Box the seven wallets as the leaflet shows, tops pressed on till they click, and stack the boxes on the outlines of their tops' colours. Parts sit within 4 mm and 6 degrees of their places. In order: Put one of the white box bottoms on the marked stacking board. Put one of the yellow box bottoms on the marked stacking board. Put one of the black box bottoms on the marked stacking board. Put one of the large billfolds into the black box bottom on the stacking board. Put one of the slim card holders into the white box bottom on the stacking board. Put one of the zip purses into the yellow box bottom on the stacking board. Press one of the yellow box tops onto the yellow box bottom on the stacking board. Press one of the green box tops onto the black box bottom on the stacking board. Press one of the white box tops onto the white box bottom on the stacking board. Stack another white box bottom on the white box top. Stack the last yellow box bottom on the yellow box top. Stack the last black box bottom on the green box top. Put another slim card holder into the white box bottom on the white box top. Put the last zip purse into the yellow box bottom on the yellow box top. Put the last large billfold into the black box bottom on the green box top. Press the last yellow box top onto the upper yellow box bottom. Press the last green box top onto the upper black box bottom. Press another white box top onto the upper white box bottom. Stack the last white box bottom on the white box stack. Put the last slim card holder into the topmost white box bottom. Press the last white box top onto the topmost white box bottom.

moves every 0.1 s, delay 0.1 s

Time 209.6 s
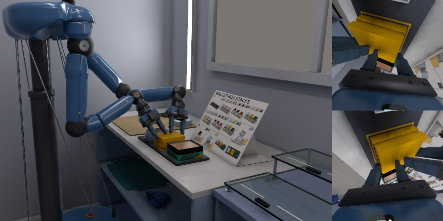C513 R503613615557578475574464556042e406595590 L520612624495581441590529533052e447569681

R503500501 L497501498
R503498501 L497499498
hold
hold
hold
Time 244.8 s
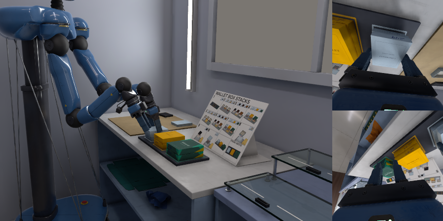C513 R486600600548588493516500599032e395593624 L494615654526595514454500589083e418570697

L505504499
L503505499
L501505500500500499500
L500505500
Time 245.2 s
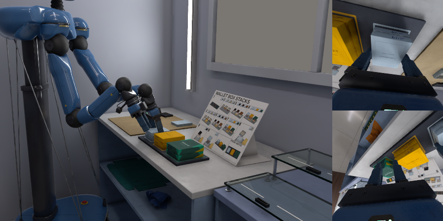C513 R486600600548588493516500599032e395593624 L496617653527595514454500589083e419569696

L500506500
L500506500
hold
hold
L500503500
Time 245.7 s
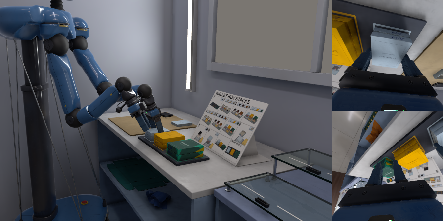C513 R486600600548588493516500599032e395593624 L496617653528595514454500589083e419569696

L500501501
L500500501
hold
hold
L500500500500500500510
